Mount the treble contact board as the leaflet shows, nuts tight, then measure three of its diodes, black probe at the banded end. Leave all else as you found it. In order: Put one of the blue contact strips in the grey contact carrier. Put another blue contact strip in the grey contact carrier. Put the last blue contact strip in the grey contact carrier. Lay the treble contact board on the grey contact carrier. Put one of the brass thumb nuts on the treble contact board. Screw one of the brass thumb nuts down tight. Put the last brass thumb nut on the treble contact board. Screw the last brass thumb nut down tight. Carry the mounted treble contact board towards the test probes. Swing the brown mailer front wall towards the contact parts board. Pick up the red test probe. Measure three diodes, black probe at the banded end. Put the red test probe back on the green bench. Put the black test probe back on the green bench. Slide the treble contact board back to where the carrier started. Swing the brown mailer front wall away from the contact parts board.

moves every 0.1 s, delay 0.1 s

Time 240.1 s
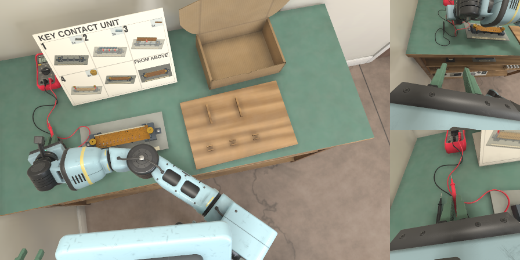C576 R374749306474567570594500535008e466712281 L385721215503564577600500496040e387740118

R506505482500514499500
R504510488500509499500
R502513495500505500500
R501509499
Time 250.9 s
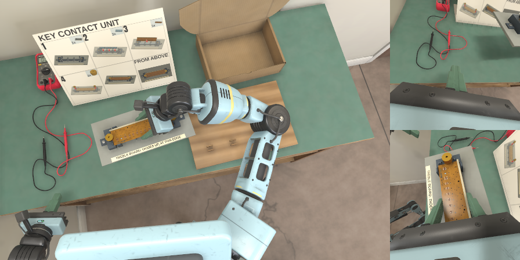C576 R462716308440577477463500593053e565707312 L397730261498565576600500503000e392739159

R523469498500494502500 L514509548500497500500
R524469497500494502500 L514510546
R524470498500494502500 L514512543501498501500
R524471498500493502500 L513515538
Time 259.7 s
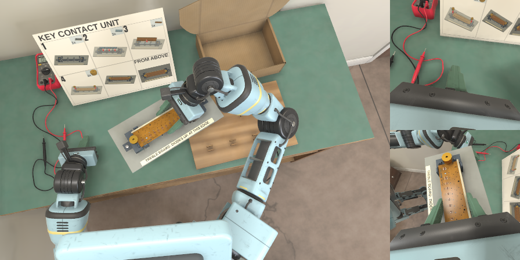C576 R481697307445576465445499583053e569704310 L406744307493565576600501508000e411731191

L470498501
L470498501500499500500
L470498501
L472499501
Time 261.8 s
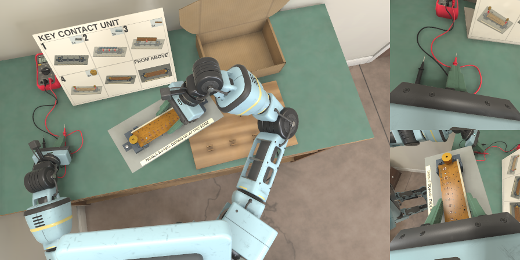C576 R481697307445576465445499583053e569704310 L382753308493565576600500509000e413724195

L500501498
L500501498
L500499499
hold
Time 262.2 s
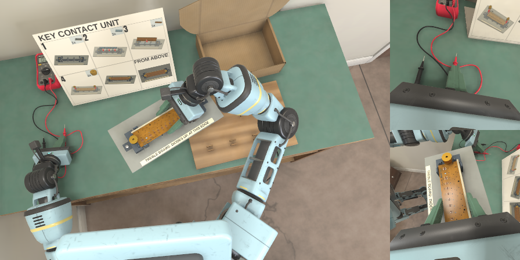C576 R481697307445576465445499583053e569704310 L382753308493565576600500509000e413725194

hold
hold
hold
hold
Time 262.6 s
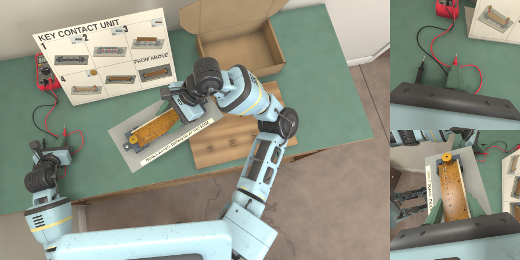C576 R481697307445576465445499583053e569704310 L382753308493565576600500509000e413724195

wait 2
L501500499
L502500499
L502500499
L503500499
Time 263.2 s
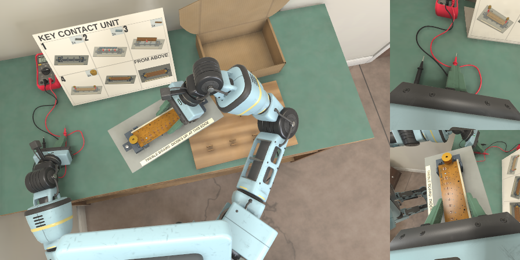C576 R481697307445576465445499583053e569704310 L383753309493565576600500509000e413725195

L503500499
L502500499499500500500
L502500499
hold
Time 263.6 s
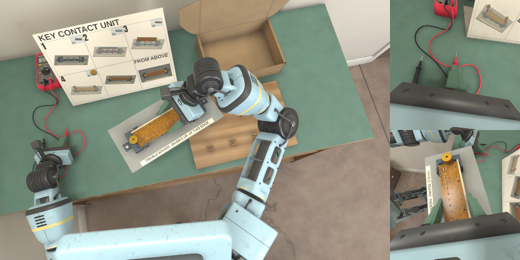C576 R481697307445576465445499583053e569704310 L384753309493565575600500509000e413725195

hold
hold
hold
L500489499
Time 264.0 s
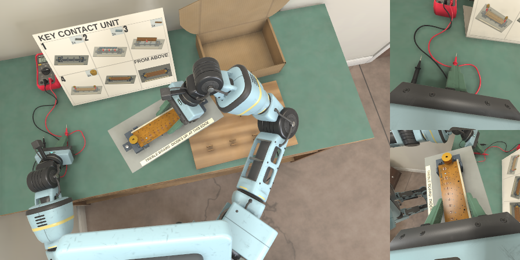C576 R481697307445576465445499583053e569704310 L384753309493565575600500509000e413725195

L500479498
L501472494
L501471487
R502493499 L501473476501500500500
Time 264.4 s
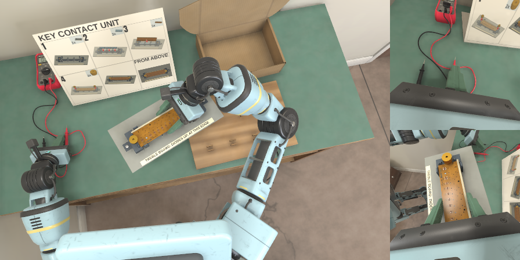C576 R481697307445576465445499583053e569704310 L384743306493566575600500509000e409722192

L501479465
L501482460501501500500
L502484460
L502486466500502499500
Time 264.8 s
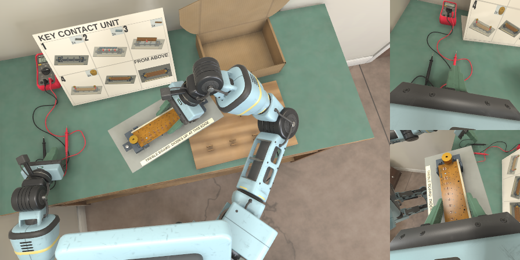C576 R481697307445576465445499583053e569704310 L384735292493565576600501509000e400727181

L502489473
L502493484
L501498494500500500500
hold
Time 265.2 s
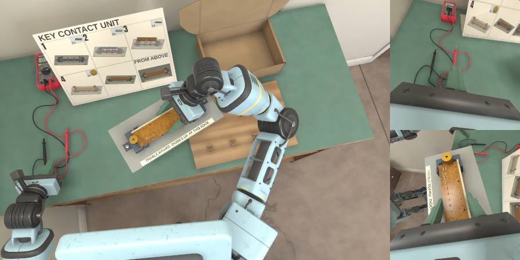C576 R481697307445576465445499583053e569704310 L385732283495565576600500507000e395730172

hold
L500505508500500497500
L499512519500500495500
L499517527501499493500
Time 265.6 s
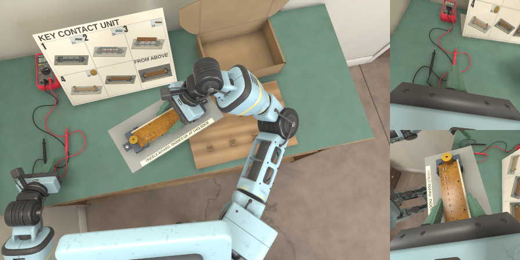C576 R481697306445576465445499583053e569704310 L385734286496565576600497508000e396730173

L499518530501499492500
L498519531500499491500
L498519530500498491500
L499519522501498494500
